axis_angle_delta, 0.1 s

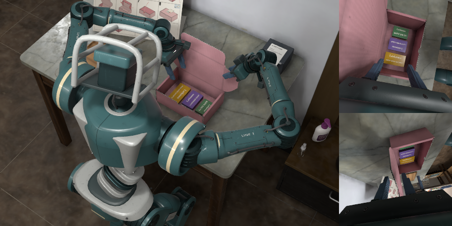R 513 -129 202, 2 63 -77, -100 5 1, 33. L 450 68 146, -1 -35 -94, -100 4 0, 64. Base. Camera -570 -594 1569, 48 33 -82, 55 -83 -1

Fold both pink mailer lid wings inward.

right position: 0.0 1.5 -1.8; rotation: -0.42 -0.91 -0.05 0.1; gripper: 2.6
left position: 0.3 5.3 0.9; rotation: -0.98 0.21 0.00 2.1; gripper: 6.2
base: 0.0 0.0 0.0
